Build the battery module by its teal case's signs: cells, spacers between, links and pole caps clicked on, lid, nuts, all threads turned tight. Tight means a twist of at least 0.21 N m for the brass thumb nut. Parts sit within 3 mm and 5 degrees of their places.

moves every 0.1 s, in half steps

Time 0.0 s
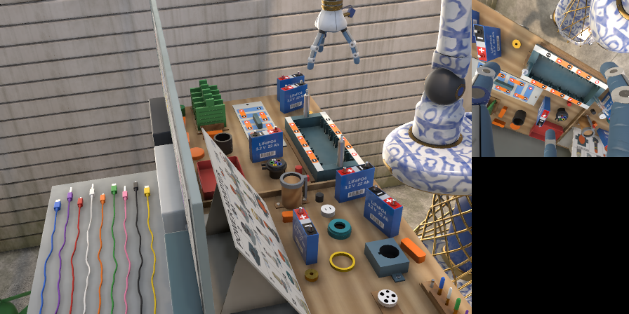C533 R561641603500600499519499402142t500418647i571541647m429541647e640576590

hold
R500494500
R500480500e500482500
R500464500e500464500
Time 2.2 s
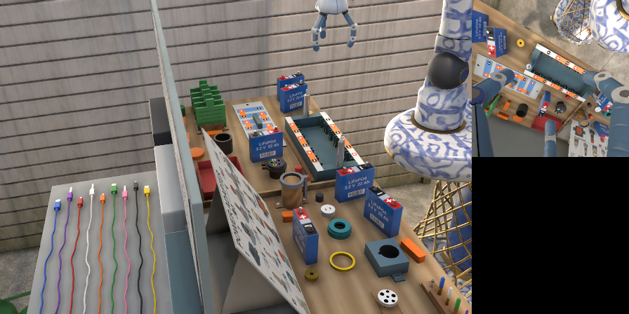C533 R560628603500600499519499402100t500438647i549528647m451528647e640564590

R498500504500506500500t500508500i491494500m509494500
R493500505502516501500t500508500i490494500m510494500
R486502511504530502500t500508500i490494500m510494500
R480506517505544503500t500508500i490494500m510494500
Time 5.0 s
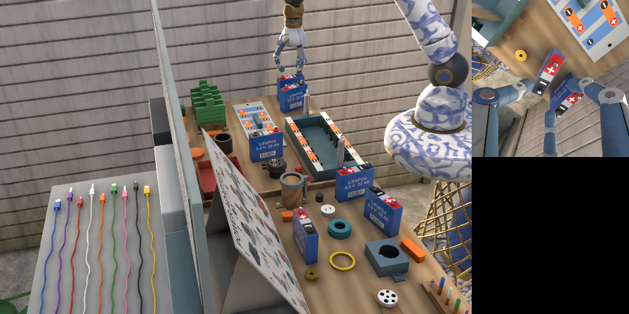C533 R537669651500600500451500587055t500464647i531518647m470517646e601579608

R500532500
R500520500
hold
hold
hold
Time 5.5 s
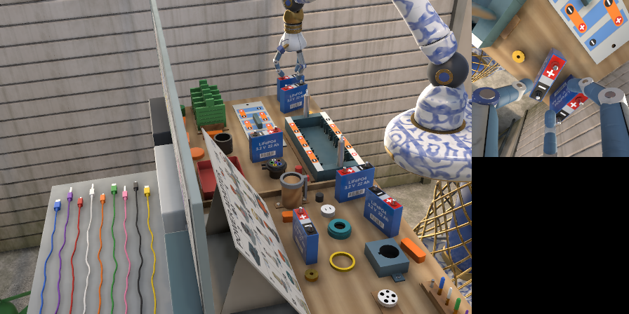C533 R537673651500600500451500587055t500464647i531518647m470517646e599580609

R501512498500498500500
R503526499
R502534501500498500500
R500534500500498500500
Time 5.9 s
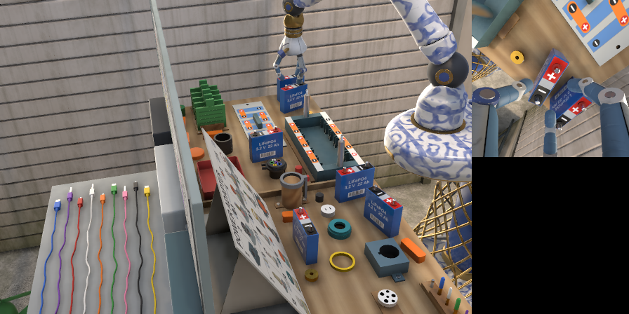C533 R537677651500600500450500586055t500464647i531518647m470517646e598581610

R500534500500498500500
R500534500500498500500t500503500i497498500m502499501
R500530500t500506500i495497500m504498501
R501526498
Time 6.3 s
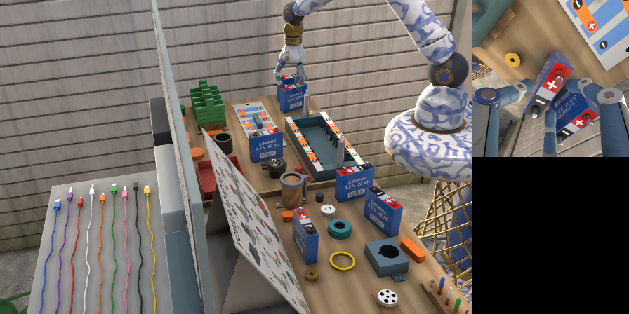C533 R537684651500600500449500586050t500467647i529516647m471517647e596583611

R500516500t500506500i495497500m505497500
Rt500506500i495497500m505497500
Rt500506500i495497500m505497500
Rt500501500i495497500m505497500
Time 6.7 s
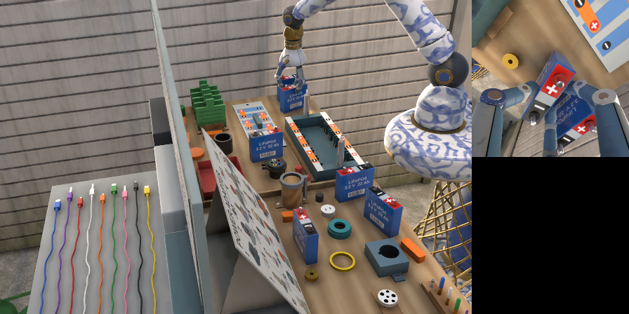C533 R537686651500600500449500586039t500472647i524514647m476514647e595584612

Ri494497499m501499499
Rt500500499i494496499
Ri494496499
Ri495496499
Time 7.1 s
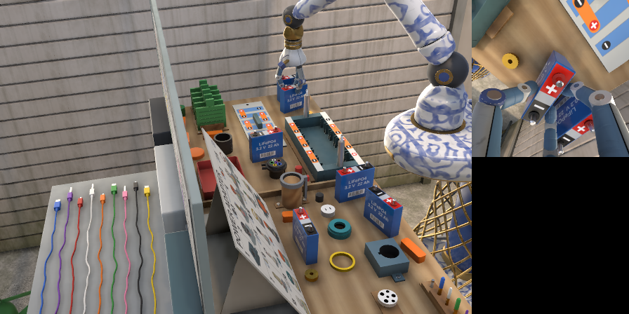C533 R537686651500600500449500586036t500471647i519513647m477513646e595584612

Ri495496499
Ri495495499
Ri495495499
Ri495495499
Ri497497498m501500500
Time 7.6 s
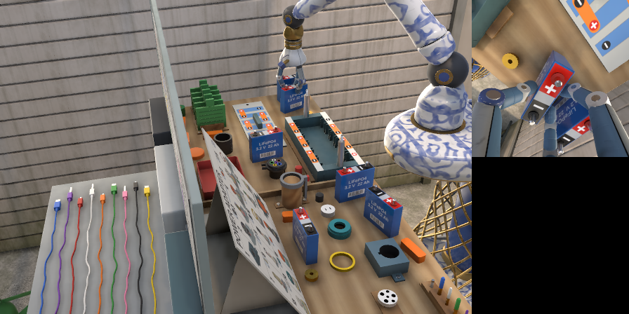C533 R537686652500600500449500586034t500470647i516511648m477513646e595584612

Rt500513495i485490491m513492494
Rt500523490i474483482m525486486
Rt500530485i469479474m531482479
Rt500530485i477479480m522484485
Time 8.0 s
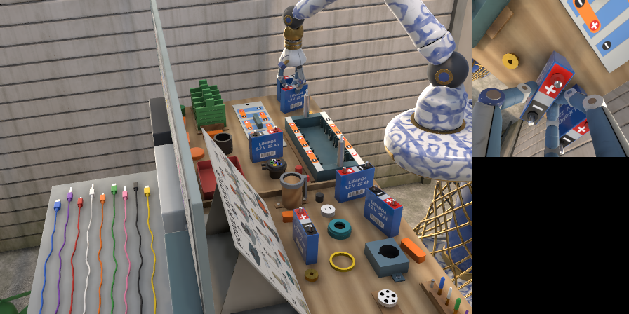C533 R537687651500600500449500586018t500472646i504510642m492510641e595584612

Rt500532484i484479484m512485491
Rt500530484i485478484m511484491
Rt500530485i486477484
Ri486476484m510483491
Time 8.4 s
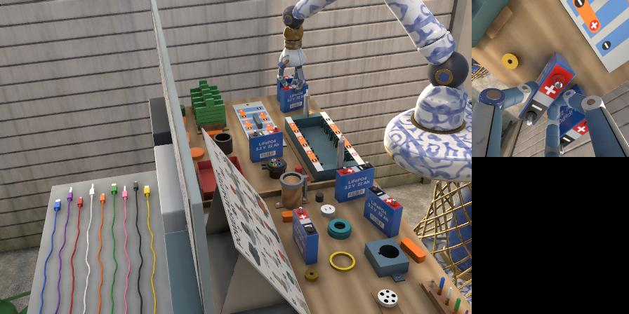C533 R537687651500600500449500586018t500472646i504510643m492510641e595584612

hold
Ri487476484m509483491
Rt500531484i488475484m508482491
hold
Ri489474485m507482492
hold
Ri490474485m506482492
Ri491473485
Ri492473485m505482493
R503486499
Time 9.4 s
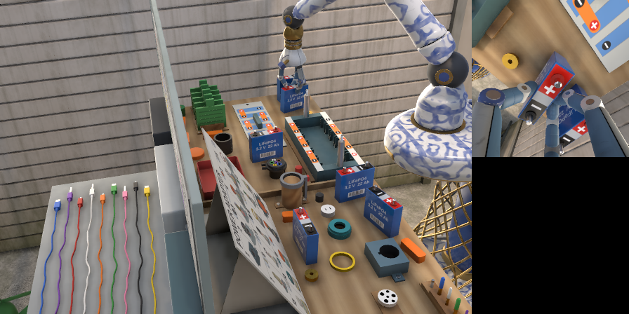C533 R537686651500600500449500586017t500471647i504509643m491509641e595584612

R501468498t500532483i493473486m503482494
R501436494500502500500
R503404486500504500500
R506384467500508500500i494473487m502481494
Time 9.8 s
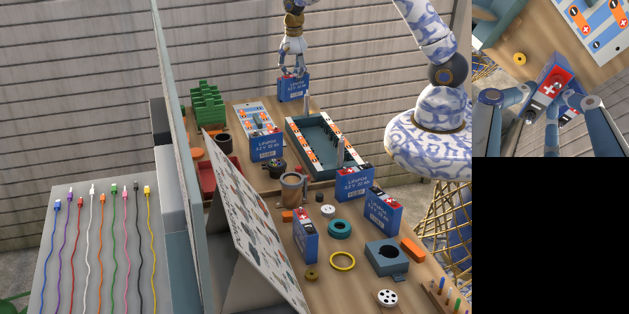C533 R538672649500600500450500587017t500471647i504509643m491508642e599580608

R511380445498510499500
R515392422498510499500
R520408405498512499500t500533482i494474487m501480493
R523426390498512499500
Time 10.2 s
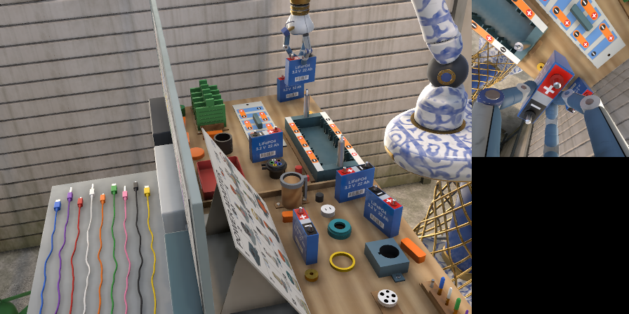C533 R542651632500600500458500591017t500470647i503508643m491508642e610571598

R523442381498512499500
R523462390496510498500
R520482409496510498500i495475488m501481494
R513516435496512498500
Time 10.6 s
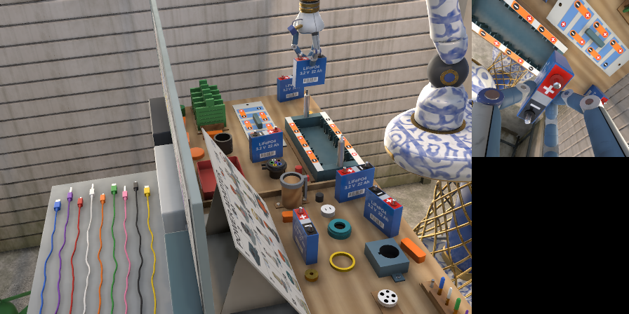C533 R546645611500600499465501594017t500470647i503508643m491507642e621567590

R509558453498512499500
R506592471498510499500
R506606485498510499500
R504596493498510499500
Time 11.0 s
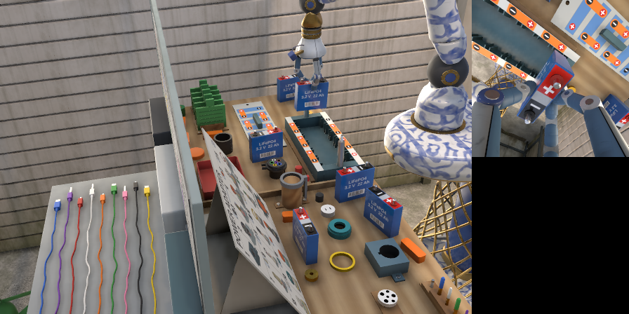C533 R547665606501600498473502596017t500470647i503508643m490507642e618568589

R502570496
R501538498497504501500
R503514499
R502500501500500500500
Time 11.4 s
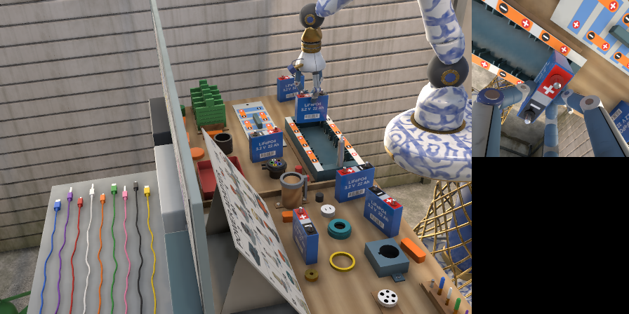C533 R547673605501600497475503597017t500470647i503508643m490507642e614569590

Rt500534481i496475489
hold
R500498500
R499500502501498498500
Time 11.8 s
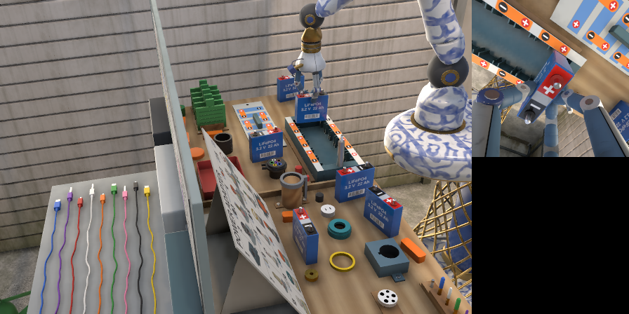C533 R547673606501600498475502597017t500470646i503508643m490507642e614569590

R499502502
R498502504500498496500
R498502504
R499502502501498498500
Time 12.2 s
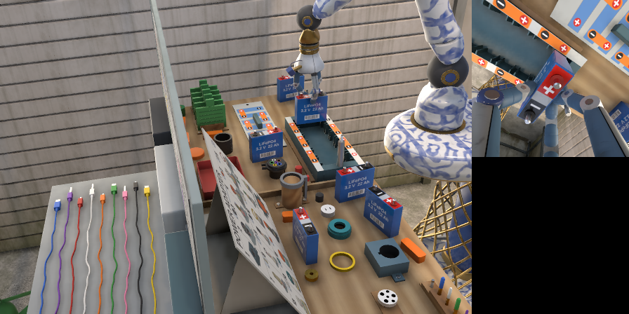C533 R547674606503600498473502596017t500470646i503508643m490507642e612570590

R500504500
R500506500
R499506502
R502506501
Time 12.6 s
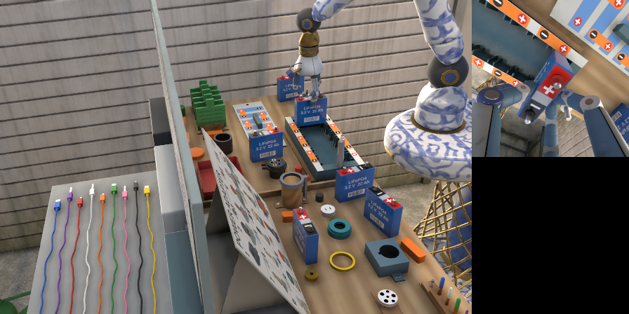C533 R547676606503600499473502596017t500470646i503508643m490507642e611570591

R502506501
R500506500
R500506500
R501506498
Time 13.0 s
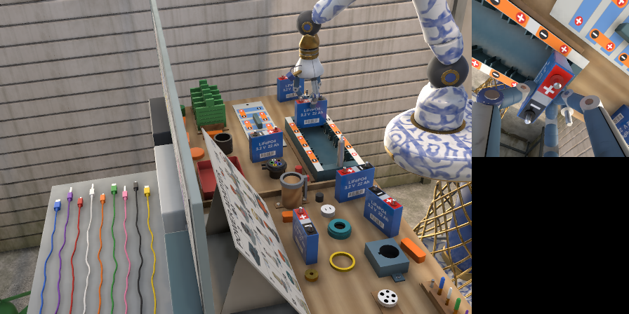C533 R547678606503600499473502596017t500470646i503508643m490507642e610571591

R501506498
R500508500
R502508501e494502508
R502506501e495502509
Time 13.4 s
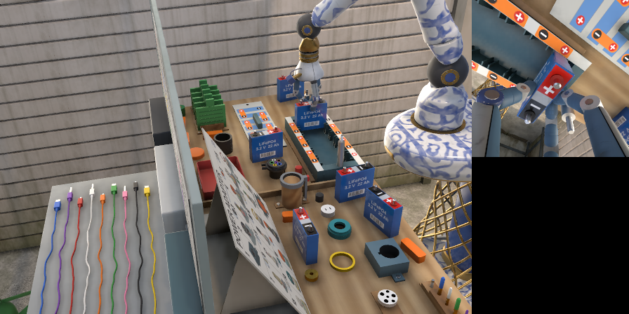C533 R547681606503600499473502596017t500470646i503508643m490507642e609571591

R502504501
R500506500
R500506500
R500506500
